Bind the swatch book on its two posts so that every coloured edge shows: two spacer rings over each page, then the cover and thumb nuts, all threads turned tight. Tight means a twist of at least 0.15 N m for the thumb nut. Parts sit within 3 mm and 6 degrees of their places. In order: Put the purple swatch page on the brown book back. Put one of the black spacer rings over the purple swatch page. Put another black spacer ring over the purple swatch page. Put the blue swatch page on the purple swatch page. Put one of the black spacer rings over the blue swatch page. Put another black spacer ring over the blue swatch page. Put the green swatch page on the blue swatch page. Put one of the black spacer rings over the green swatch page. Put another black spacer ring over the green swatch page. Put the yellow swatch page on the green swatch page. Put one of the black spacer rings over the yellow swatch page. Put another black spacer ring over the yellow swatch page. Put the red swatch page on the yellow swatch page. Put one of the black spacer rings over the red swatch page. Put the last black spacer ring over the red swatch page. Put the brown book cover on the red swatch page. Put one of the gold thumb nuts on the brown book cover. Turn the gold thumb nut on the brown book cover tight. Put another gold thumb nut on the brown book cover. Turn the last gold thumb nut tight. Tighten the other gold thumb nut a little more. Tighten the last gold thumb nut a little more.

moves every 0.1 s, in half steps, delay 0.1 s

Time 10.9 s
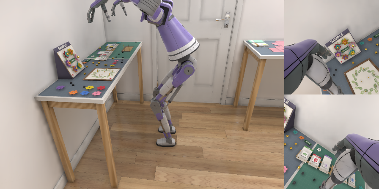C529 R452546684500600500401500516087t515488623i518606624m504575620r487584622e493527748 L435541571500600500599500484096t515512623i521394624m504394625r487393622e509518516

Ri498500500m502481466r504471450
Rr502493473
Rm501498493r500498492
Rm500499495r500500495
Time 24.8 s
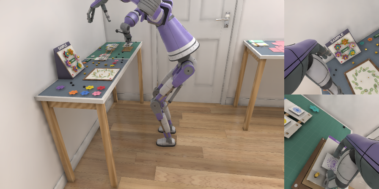C529 R460625738497600501519499598022t516521607i517572608m506545563r490543556e504541756 L435541571500600500599500484096t515512623i521394624m504394625r487393622e509518516

R500510500
R500512498
R500512500
R500512500
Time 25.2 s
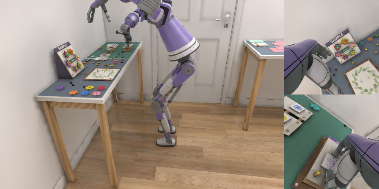C529 R460628738497600501519499598022t517521607i517571608m506545563r490543556e503543756 L435541571500600500599500484096t515512623i521394624m504394625r487393622e509518516

R500512500e500512500
R500512500e500512500
R500512500e500510500
R498510500e500508500
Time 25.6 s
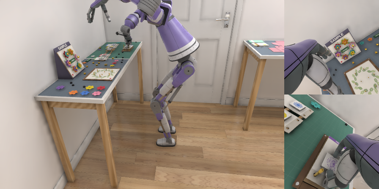C529 R460630738497600501519499598022t517521607i517571608m506545563r490543556e503545755 L435541571500600500599500484096t515512623i521394624m504394625r487393622e509518517

R500512500e500508500
R500512500e500510500
R500512500
R500512500
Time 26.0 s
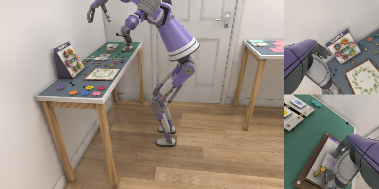C529 R460633738497600501519499598022t517521607i517571608m506545563r490543556e503547755 L435541571500600500599500484096t515512623i521394624m504394625r487393622e509518517

R500510500
R500512500
R500512500
R500500500t499506498
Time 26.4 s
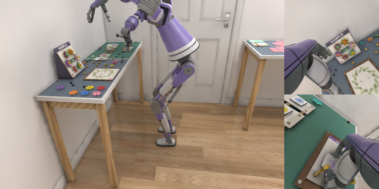C529 R459635738497600501519499598022t517521606i517572608m506545563r490543556e502548755 L435541571500600500599500484096t515512623i521394624m504394625r487393622e509518517

hold
hold
hold
hold
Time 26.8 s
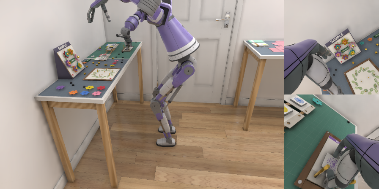C529 R459635738497600501519499598022t516521607i517572608m506545563r490543556e502548755 L435541571500600500599500484096t515512623i521394624m504394625r487393622e509518517

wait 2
Rt500503499i500497499
Rt500499500i500500501
Ri500501500e506508503
Rt500498500i500502500
Rt499497500i500502499
Rt499496500i500504499
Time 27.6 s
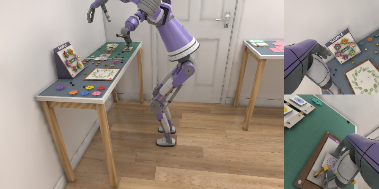C529 R459635738497600501519499598024t516520607i517573609m506545563r490543556e503549755 L435541571500600500599500484096t515512623i521394624m504394625r487393622e509518517

Rt500497500i500504499m500499502r500499502
Rm500499506r500499505
Ri499501500r500497506
Rm500500506r500498506
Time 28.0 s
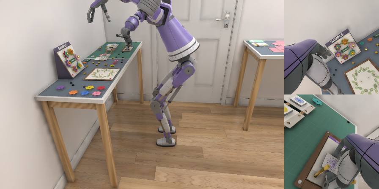C529 R459635738497600501519499598029t516517607i516578608m506544567r490542559e503549755 L435541571500600500599500484096t515512623i521394624m504394625r487393622e509518517

R500484498i500499500m500500505r500499505
R500458500m500500504r500500504
R500430502500498500500m500500503
R502412504500496500500
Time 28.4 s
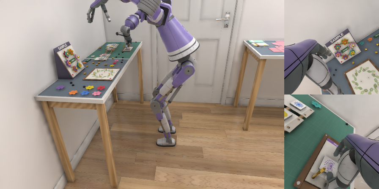C529 R459629738497600501518499598029t516516607i516577608m506544573r490540565e504548756 L435541571500600500599500484096t515512623i521394624m504394625r487393622e509518517

R506418523500484500500
R513442552500472498500
R519472574500464498500
R521490585500462500500
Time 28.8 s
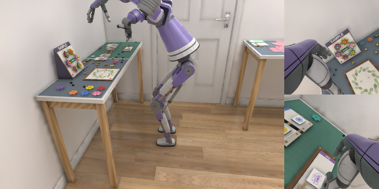C529 R461615743497600501508500600029t516516607i516577608m506544574r490540566e516543760 L435541570500600500599500484096t515512623i521394624m504394625r487393622e509518517

R523502587502460500500
R523508587502460500500
R523510589502460498500
R521510587500462500500
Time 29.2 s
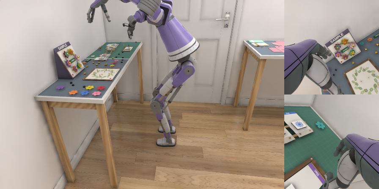C529 R466615763498600500476499597029t516516607i516577608m506544574r490540566e539545763 L435541571500600500599500484096t515512623i521394624m504394625r487393622e509518517

R523510589500462500500
R523510587500462500500
R521510587502460500500e552512485
R521510587502460500500
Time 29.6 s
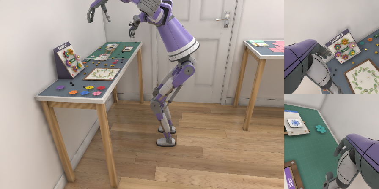C529 R470617781499600500450500587029t516516607i516577608m506544574r490540566e555547761 L435541571500600500599500484096t515512623i521394624m504394625r487393622e509518517

R521512585500462500500
R523514585500462498500
R522524583502460498500
R519536574502462500500
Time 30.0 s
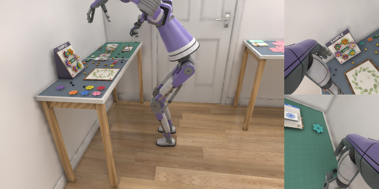C529 R475620799500600499428501569029t516516607i516577608m506544574r490540566e560547760 L435541571500600500599500484096t515512623i521394624m504394625r487393622e509518517

R514546560502468500500
R508550537502480500500
R504540519502490500500
R501518506
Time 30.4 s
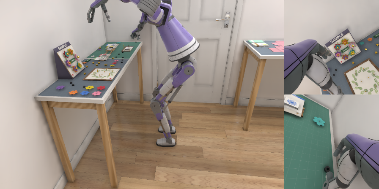C529 R477628810500600500416500555029t516516607i516577608m506544574r490540566e554547761 L435541571500600500599500484096t515512623i521394624m504394625r487393622e509518517

hold
hold
R502504500t500503500i500497500
R504508500t501509500i501491500
R504510500t501504500i500499500
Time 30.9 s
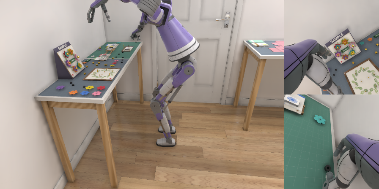C529 R478631810500600500416500554028t516517607i516576608m506544574r490540566e552547762 L435541571500600500599500484096t515512623i521394624m504394625r487393622e509518517

R502510500t500503499i500497499m500500499r500501499
R502510500t500501500i500496500m500499500r500500501
R502510500t500501500r500500501
R502510500t501503500m500500501r500500501
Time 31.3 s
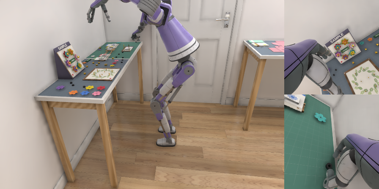C529 R478633811500600500416500554019t516523606i517571607m506544574r490540565e551547762 L435541571500600500599500484096t515512623i521394624m504394625r487393622e509518517

R500510500t501504500i500498500
R500510500t500502500i500499500
R500510500t500501499i501497499m500500499r500500499
R500512500t500500499i500499500m500500499
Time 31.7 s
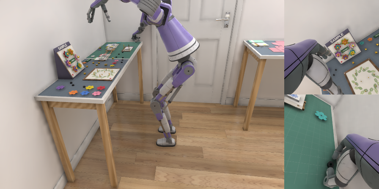C529 R478635811500600500416500554014t517526607i517567608m506543575r490540566e550547762 L435541571500600500599500484096t515512623i521394624m504394625r487393622e509518517

R500510500i500499500
R500506500t500501500i499501500m500500501
Rt500501501i500501500r500500501
hold
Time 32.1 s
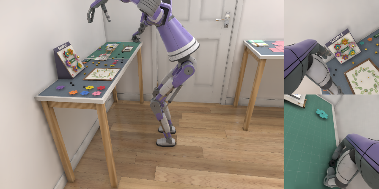C529 R479637811500600500416500554012t517527606i517566607m506543574r490540565e549548762 L435541571500600500599500484096t515512623i521394624m504394625r487393622e509518517

hold
Rt500505500i500496501
hold
Ri500495500
Ri501495500
Rt501501500i501495500
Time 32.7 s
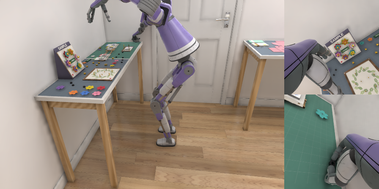C529 R478637811500600500416500554006t517532606i518562608m506543575r490540566e549548762 L435541571500600500599500484096t515512623i521394624m504394625r487393622e509518517

Rt501500500i500499500
Rt500500499i500499499m500500499r500500499
Rt500503498i500497498m500500497r500500497
Rt500505497i501495497
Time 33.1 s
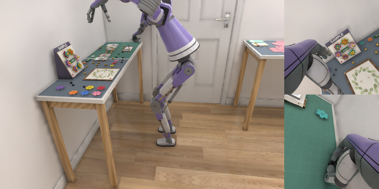C529 R478637811500600500416500554005t518532606i518560608m506543574r490540566e549548762 L435541570500600500599500484096t515512623i521394624m504394625r487393622e509518517

Rt500504498i501496498m500500497r500500497
Rt500505498i501494498m500500497r500500497
Rm500500497
R500490500m500500497r500500497
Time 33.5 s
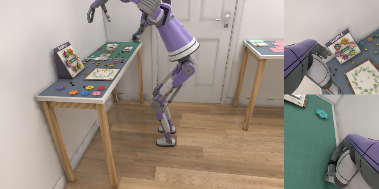C529 R479637811500600500416500554003t518533605i518559607m506543570r490540562e549548762 L435541571500600500599500484096t515512623i521394624m504394625r487393622e509518517

R500472500m500500497
R499452494500492500500m500500497r500501497
R496436481500476500500
R492436463500464500500t500505498i501493497m500500497r500501498
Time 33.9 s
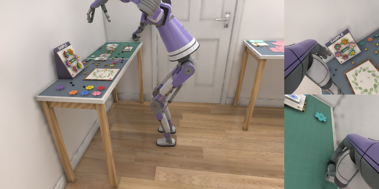C529 R478632810500600500414500552002t518534606i518559608m506544567r490541559e552547762 L435541571500600500599500484096t515512623i521394624m504394625r487393622e509518517

R488448444500460500500
R485466430498460500500m500501498r500501498
R484476424498460500500
R484484422498462500500
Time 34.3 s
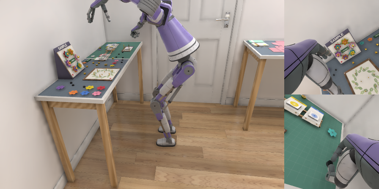C529 R476621800500600500404500527002t517534606i518558608m506544564r490542557e559547760 L435541571500600500599500484096t515512623i521394624m504394625r487393622e509518517

R484490420500462500500
R484494418500460500500i501495497m500501499r500501500
R482496420498460500500t500504498
R482494422498462500500t500505498
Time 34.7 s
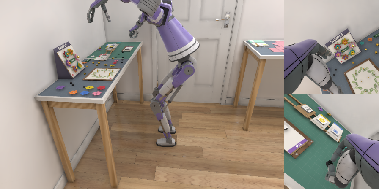C529 R473618783500600501400500499003t517534606i518558608m506545563r490543556e562546759 L435541571500600500599500484096t515512623i521394624m504394625r487393622e509518517

R482494422498462500500t500503499i501496498m500500501
R484494422498462500500t500502499i501497499m500499502r500499501
R484494420498462500500m500499503r500499502
R482494420500462500500m500499503r500499503
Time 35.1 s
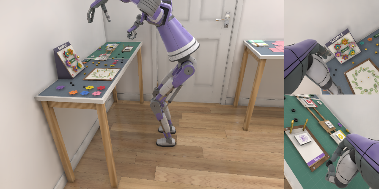C529 R469617766500600500404500471003t517533607i519558608m506545563r490543556e560546760 L435541571500600500599500484096t515512623i521394624m504394625r487393622e509518517

R484494422500462500500i500497498
R484494422498462500500
R484496420498460500500
R482498420500460500500
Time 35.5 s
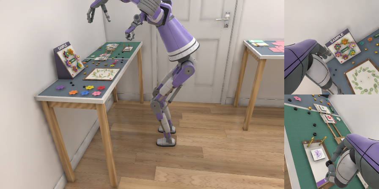C529 R466616750500600500416500446002t517533607i518558608m506544566r490542559e555546761 L435541571500600500599500484096t515512623i521394624m504394625r487393622e509518517

R482500420500462500500
R485506428500468500500
R488516440498478500500
R492516461498488500500
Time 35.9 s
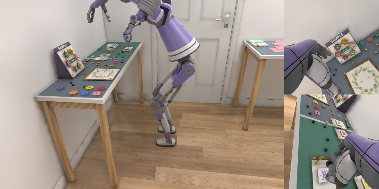C529 R463616733500600500434500425002t517533607i518558608m506544566r490542559e546546763 L435541571500600500599500484096t515512623i521394624m504394625r487393622e509518517

R496510481
R500502496500500500500
R500500500
hold
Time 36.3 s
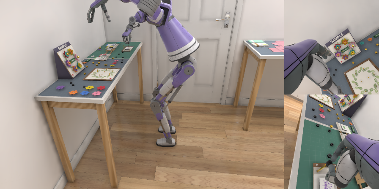C529 R462618728500600500438500422002t517533607i518558608m506544566r490542559e542546763 L435541571500600500599500484096t515512623i521394624m504394625r487393622e509518517

R500500500
R504502500502500504500
R510502501507500509500
R512502501511500513500
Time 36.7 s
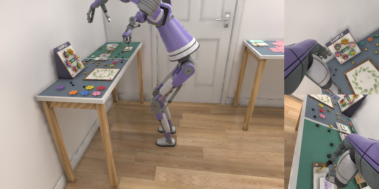C529 R462618728498600501438499422002t517533607i518558608m506544566r490542559e543546763 L435541571500600500599500484096t515512623i521394624m504394625r487393622e509518517

R512502499511500513500
R506504499507500509500
R500504500
R496504500
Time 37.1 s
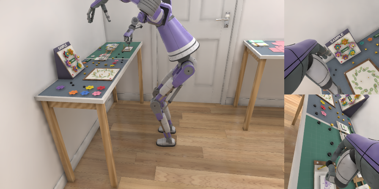C529 R463619728491599507438500422002t517533607i518558608m506544566r490542559e547546762 L435541571500600500599500484096t515512623i521394624m504394625r487393622e509518517

R496504500
R496504500
R498506500
R498506500
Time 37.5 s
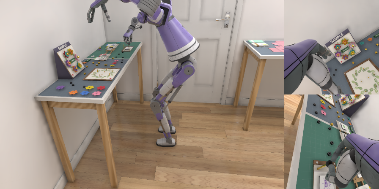C529 R463620728491599507438500422002t517533607i518558608m506544566r490542559e546546763 L435541571500600500599500484096t515512623i521394624m504394625r487393622e509518517

R500508500
R502510500
R502510500t500502499i500498500
R502510500498500498500t500501501i500500502m500500508r500498507
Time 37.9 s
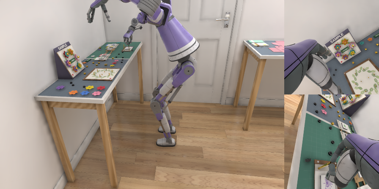C529 R463621728491599507438500422000t518535606i519555606m506544566r490542559e546546763 L435541571500600500599500484096t515512623i521394624m504394625r487393622e509518517

R500510500496500496500t500504501i500497502
R500500500500500500500
Rt500504500i500498502
Rt500504500
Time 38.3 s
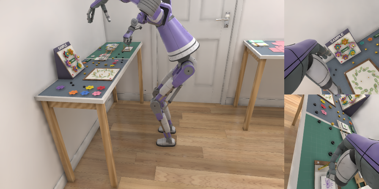C529 R462621728491599506438499422000t517539607i519552607m506544574r490540566e545546763 L435541570500600500599500484096t515512623i521394624m504394625r487393622e509518517

Rt500502500i500501501
Rt500502498i500498499m500500499r500500499
Rt501503497i501497499m500500497r500500497
Rt501506496i501495498
